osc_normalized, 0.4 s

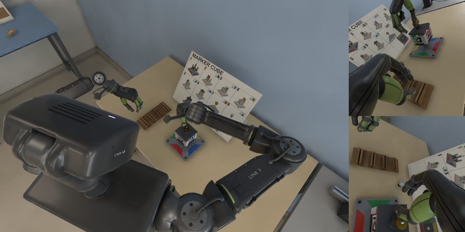R 433 -53 158, -2 0 -100, 81 59 -1, 34, tips 19 25 124, 24 73 126, 6 73 125, -10 40 66, -21 39 59. L 421 199 130, -13 -26 -96, -35 91 -20, 13, tips 15 -33 124, 23 -61 126, 6 -61 125, -10 -40 66, -21 -39 60. Base. Camera -8 -198 907, 50 21 -84, 37 -93 -1

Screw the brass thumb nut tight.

[0.010, -0.117, -0.005, -0.001, 0.008, 0.013, 0.28, -0.022, -0.015, -0.005, 0.000, 0.000, 0.000, 0.000, 0.000, 0.000, 0.000, 0.000, 0.000, 0.000, 0.000, 0.000, 0.002, -0.003, 0.000, 0.000, 0.000, 0.000, 0.72, 0.000, 0.000, 0.000, 0.000, 0.000, 0.000, 0.000, 0.000, 0.000, 0.000, 0.000, 0.000, 0.000, 0.000, 0.000, 0.000, 0.000, 0.000]
